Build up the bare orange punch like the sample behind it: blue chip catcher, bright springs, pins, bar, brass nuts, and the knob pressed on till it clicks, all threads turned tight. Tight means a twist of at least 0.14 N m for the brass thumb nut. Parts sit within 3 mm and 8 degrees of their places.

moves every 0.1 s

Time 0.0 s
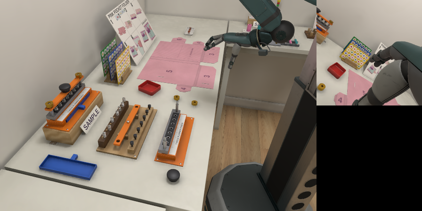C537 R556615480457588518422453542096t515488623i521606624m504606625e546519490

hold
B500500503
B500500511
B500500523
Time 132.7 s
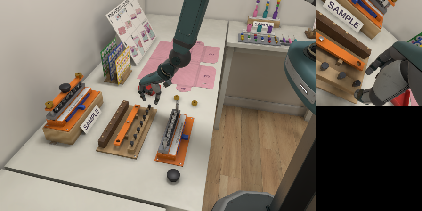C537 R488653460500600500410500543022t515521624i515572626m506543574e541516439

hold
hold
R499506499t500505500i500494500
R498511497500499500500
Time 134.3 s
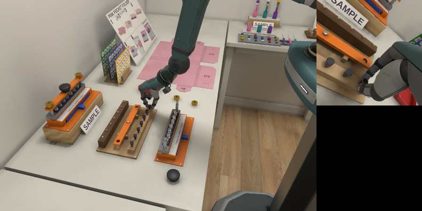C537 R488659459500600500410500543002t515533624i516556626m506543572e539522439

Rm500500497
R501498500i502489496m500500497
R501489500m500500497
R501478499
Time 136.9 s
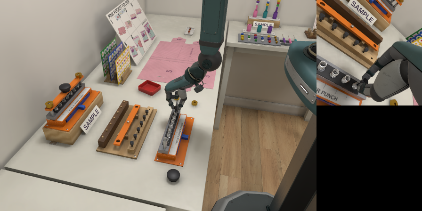C537 R513650445504600499408504540002t515533624i516556626m506545563e544507435

R500510500
R500510500
R500507500
hold
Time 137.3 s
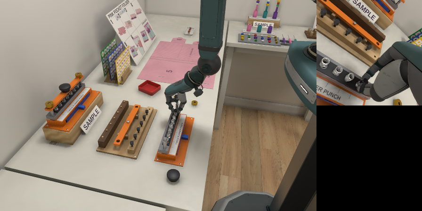C537 R513653445504600499408504540002t515533624i516556626m506545563e542511436

hold
hold
R500500500500500500500t501505499i501494498
Rt500501500i500499500
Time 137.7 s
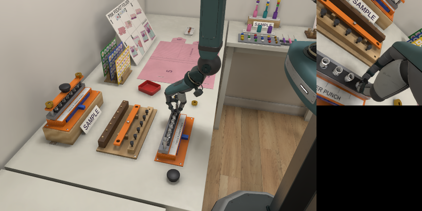C537 R513653445504600499408504540003t516532624i516556626m506545563e542511436

Rt500498500i500502500
Rt500496500i500504500
Rt500489500i499514499m500500502
Rt500487500i499517499m500497504
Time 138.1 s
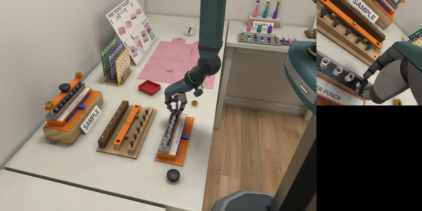C537 R513653445504600499408504540014t516525624i516564625m506545564e542511436

Rt500493500i499512500m500499507
Rm500500506
Rt500501500m500500506
Ri500499500m500500505
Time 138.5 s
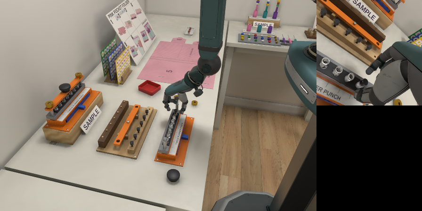C537 R513653445504600499408504540022t515521624i515573626m506543571e542511436

hold
hold
R498495501500500501500
R495487502501501503500
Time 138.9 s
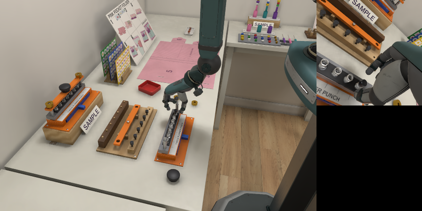C537 R512652445503600499408503540022t516521624i515573625m506543574e542511436

R483486505501500504500
R467494509
R455502511500498501500
R452507511500498500500
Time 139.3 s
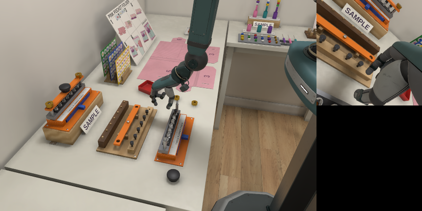C537 R498650449500600500408500539022t516521624i515572625m506543574e542510434

R459508509
R468507507500499500500
R479505505
hold
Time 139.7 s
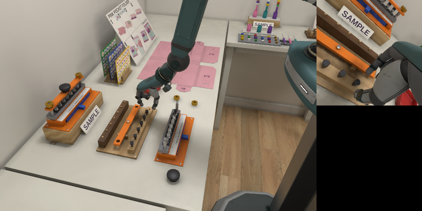C537 R486653451501600500407501538022t516521624i515572625m506543574e539516434

R498500500
hold
hold
R500506499t500504500i500495500
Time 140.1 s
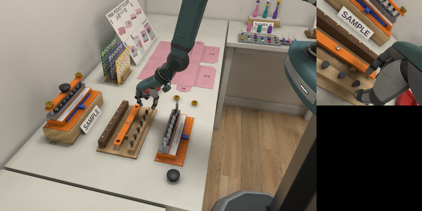C537 R486653451500600500407500538022t516521624i515572625m506543574e539516434

R499512498500499500500
R499514498t500504500i500495500
R500513499t500504500i500494500
R501508499
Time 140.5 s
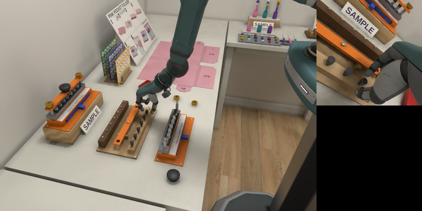C537 R486658450501600500407501537013t516526624i515566626m506543574e537521434

R500503500t499503500i500494500
Rt499504500i500494500
Ri500494500
Rt500504500i501494500
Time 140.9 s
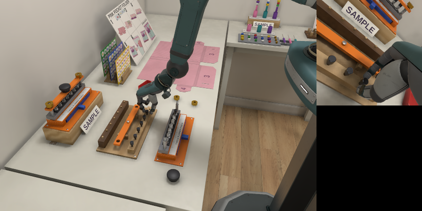C537 R486659450500600500407500537006t515530624i516559626m506543574e537521434

Rt500504500i501494500
Rt500504500i500498499
Rt500502500i500499499
Rt500503499i501493498
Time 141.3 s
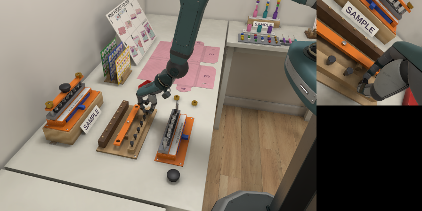C537 R486659451500600500407500537003t515532625i516558626m506543574e537521434

Rt501507498i502489497m500500497
Rt501510497i502486496
R501498500m500500497
R501490500i502488496m500500497
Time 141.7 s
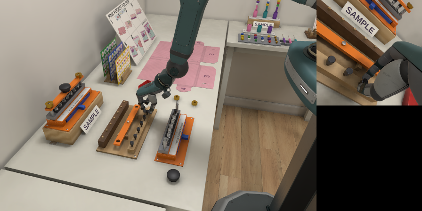C537 R485658451500600500407500537002t515533624i516556626m506543571e537521434

R501479499m500500497
R504466497m500500497
R510459494
R523467487500499500500m500500497
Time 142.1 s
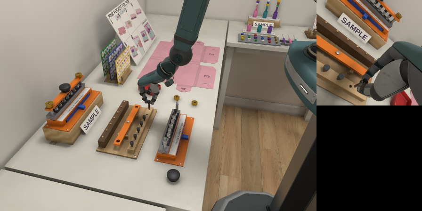C537 R488644449500600500407500537002t515533624i516555626m506543568e541510432

R535481480500498500500
R541494478
R539500480500499500500m500501497
R531503486
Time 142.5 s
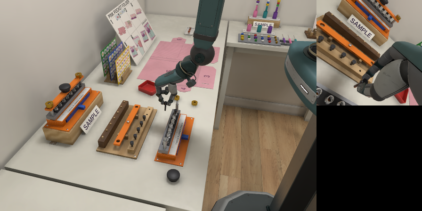C537 R505641440499600500406499535002t515533624i516555626m506544564e545502429

R522503492
R512502497
R506501499
hold
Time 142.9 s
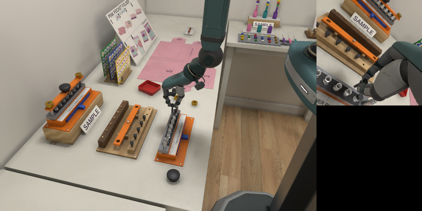C537 R509642439500600500406500535002t515533624i516555626m506545563e546502430

hold
hold
R503503499
R506506498
R505509498
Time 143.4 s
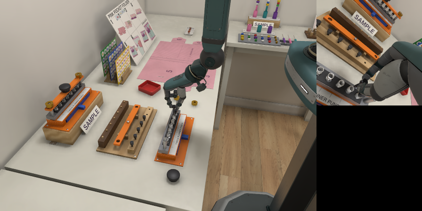C537 R511644439500600500406500535002t515533624i516555626m506545563e545503430

R503510499
R501511500
R501512500
R500511500
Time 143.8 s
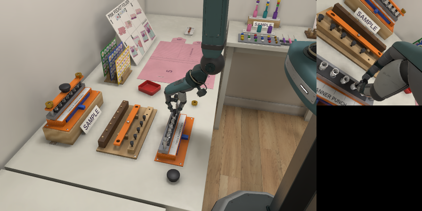C537 R512649438500600500406500535002t515533624i516555626m506545563e542507431

R500509500
R500510500
R501511500
R500507500
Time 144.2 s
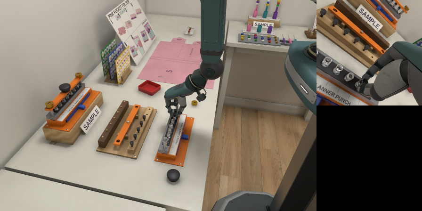C537 R512653438500600500406500535002t515533624i516555626m506545563e540512432

hold
R500500500
hold
Rt501508498i501492497
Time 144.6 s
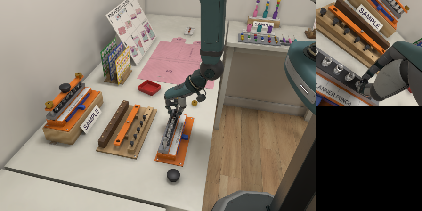C537 R512653438500600500406500535002t515533624i516555626m506545563e540512432

Rt500503499i500497499
Rt500499500i500501500
Rt500497500i500503500
Rt500495500i500505500
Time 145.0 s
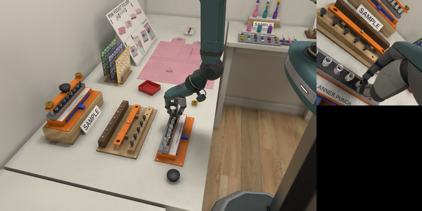C537 R512653438500600500406500535006t515530624i516558626m506545563e540512432

Rt500485500i499518499m500500502
Rt500489500i499515499m500499507
Rt500495500m500499505
Ri500502500m500500506
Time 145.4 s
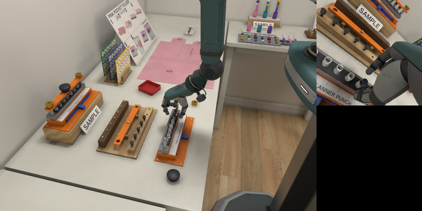C537 R512653438500600500406500535023t515520624i515573625m506544569e540512432

Rm500500505
Rm500500505
hold
R499498501
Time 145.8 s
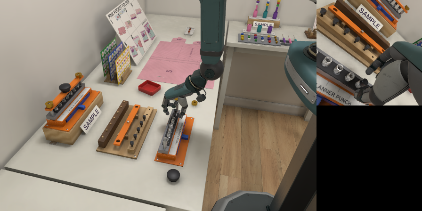C537 R512653438500600500406500535022t515521624i515572625m506543574e540512432

R496492502
R489486503
R474489506
R459497509500499500500
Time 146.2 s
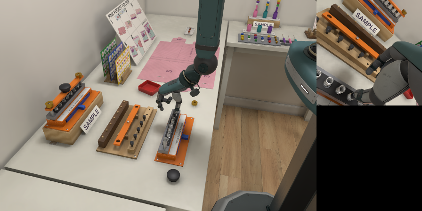C537 R504649440500600500406500535022t515521624i515572625m506543574e541509431

R451505509500498500500
R452508506500498500500
R461508503500498500500
R472507501500498500500
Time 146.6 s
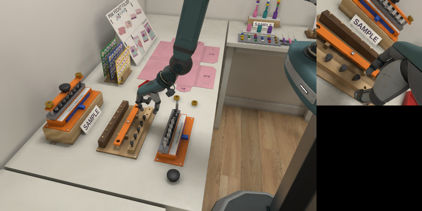C537 R486652443500600500405501532022t515521624i515572625m506543574e538514429

R485504500
hold
hold
hold
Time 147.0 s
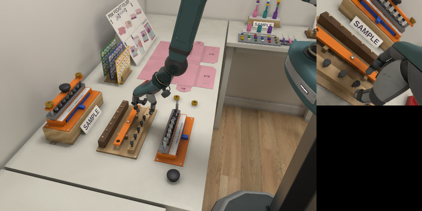C537 R483653443500600500405500531022t515521624i515572625m506543574e537516429

hold
R500506499t500505500i500495500
R500511498500499500500
R500514498t500505500i500495500
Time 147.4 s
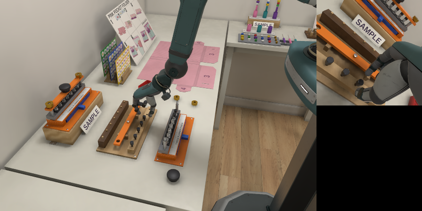C537 R483656442500600500405500530016t515525624i515568625m506543574e536518429

R499513499t500505500i500495500
R500508499t500504500i500495500
R500503500t500504500i500495500
Rt500504500i500495500
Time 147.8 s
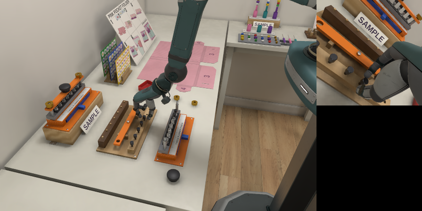C537 R483659442500600500405500530009t515530624i516563626m506544574e535521429

R500500500t500504500i500495500
Rt500505500i501494500
Rt500505500i501494500
Rt500502500
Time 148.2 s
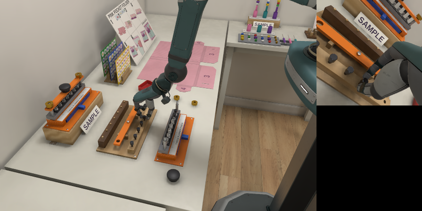C537 R483659442500600500405500530002t515533625i516558626m506544574e535521429

Rt500503498i500495498
Rt500507497i501492496m500500497
Rt501511496i502490495
Ri502491497m500500497
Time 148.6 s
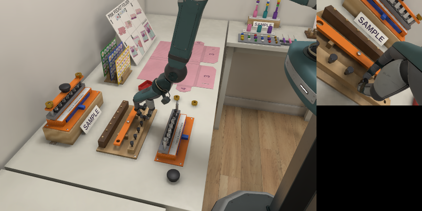C537 R483659442500600500405500530001t515534624i516557625m507544572e535521429

R500498500m500500497
R500490500m500500497
R501479500i501490497m500500497
R504466498
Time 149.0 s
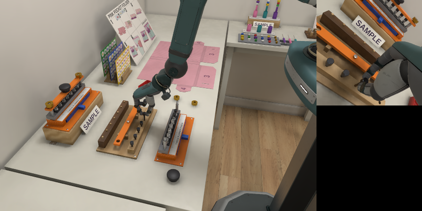C537 R483653442500600500405500530001t515534624i516557626m507544568e536517429

R510460496m500500497
R524467490
R537481485500499500500
R542493483m500500497
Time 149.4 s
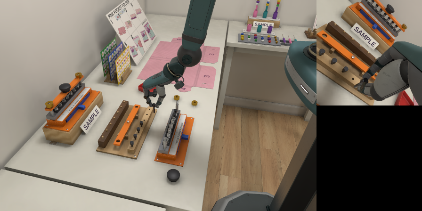C537 R495641437500600500404499530001t515534624i516557626m507544566e543504426

R541500485
R532503489
R522503493m500501499
R512502497
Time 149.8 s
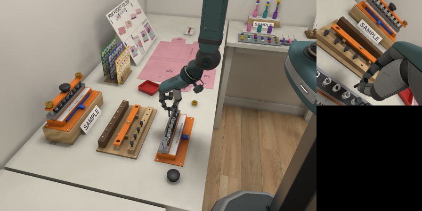C537 R507642433500600500404500529001t515534624i516557626m507544563e544502426

R506501499
hold
hold
hold
R504503498500500501500
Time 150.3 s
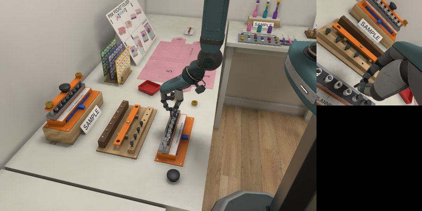C537 R508642433500600500404500530002t515534624i516557626m507545563e544502426

R508506497501500503500
R507508497501500503500
R503510499
R501512500
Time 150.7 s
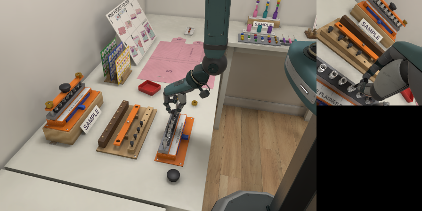C537 R510645432497600501405496530002t515534624i516557626m507545563e542505426

R501513500
R500511500
R500509500t502509498
R500510500
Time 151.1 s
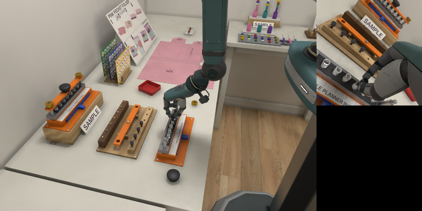C537 R510650432497600501405497530002t515534624i516557626m507545563e539510427

R500511500
R500507500
hold
hold
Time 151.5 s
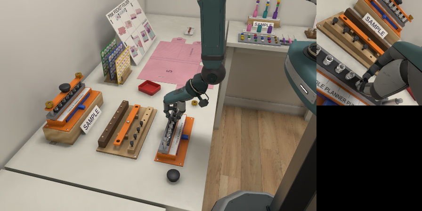C537 R510653432497600501405497530002t516534624i516557626m507545563e538513428

Rt501507498i501492497
Rt500502499i500497499
Rt500499500i500501500
Rt500497500i500503500
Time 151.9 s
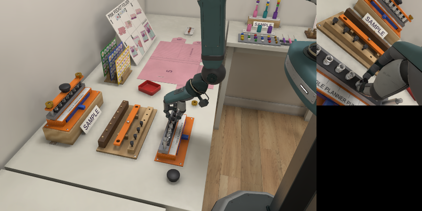C537 R510653432497600501405497530003t516533624i516558626m507545563e538513428

Rt500495500i500505500
Rt500486500i500516499m500498503
Rt499490500i499513500m500497505
Rm500499507
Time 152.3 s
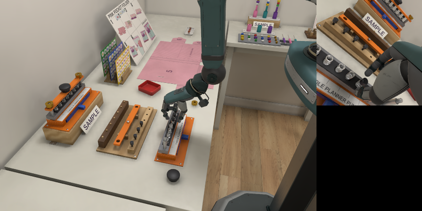C537 R510653432497600501405497530019t516522624i516570625m507543566e538513428

Rm500500506
Rm499501506
hold
Rm500500502
